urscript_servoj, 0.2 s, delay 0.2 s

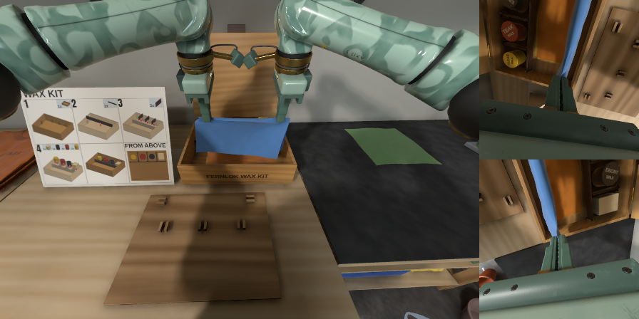R joints 119 19 -83 74 135 -124 8, 619 -106 225, 16 -2 -99, 99 0 16, 2. L joints 126 17 -94 72 137 -113 2, 621 87 225, 17 0 -99, -99 0 -17, 2. Torso joints 199. Base. Head 0 42. Camera 214 0 438, 74 0 -67, 0 -100 0
servoj([2.0833, 0.3357, -1.4573, 1.2839, 2.3554, -2.1717, 0.1395]) # right
rq_move(251) # right
servoj([2.1913, 0.2942, -1.6396, 1.2485, 2.3950, -1.9739, 0.0293]) # left
rq_move(251) # left
set_torso([0.199])
set_base([0.000, 0.000, 0.0000])
set_head([0.0017, 0.7317])

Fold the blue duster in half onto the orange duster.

servoj([2.0438, 0.2964, -1.4217, 1.1894, 2.2415, -2.1367, 0.0432]) # right
rq_move(255) # right
servoj([2.1524, 0.2644, -1.6202, 1.1680, 2.3023, -1.9370, -0.0386]) # left
rq_move(255) # left
set_base([0.000, 0.000, -0.0003])
